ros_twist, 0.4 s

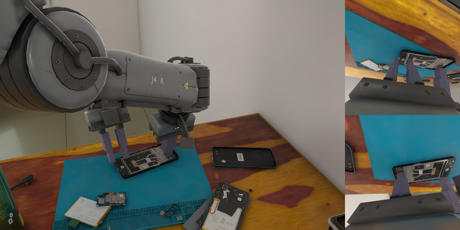R 368 27 29, -5 27 -96, -98 -20 0, 0. L 244 29 36, 10 -49 -86, 98 19 1, 25. Base. Camera 201 -550 513, 25 80 -54, 95 -30 0

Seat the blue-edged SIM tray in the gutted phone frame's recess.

right_twist: {linear: {x: -0.020, y: -0.027, z: 0.130}, angular: {x: 0.00, y: 0.00, z: 0.00}}
right_gripper: {position: 0.040}
left_twist: {linear: {x: -0.016, y: 0.044, z: 0.112}, angular: {x: 0.00, y: 0.00, z: 0.00}}
left_gripper: {position: 0.040}
cmd_vel: {linear: {x: 0.000, y: 0.000}, angular: {z: 0.000}}
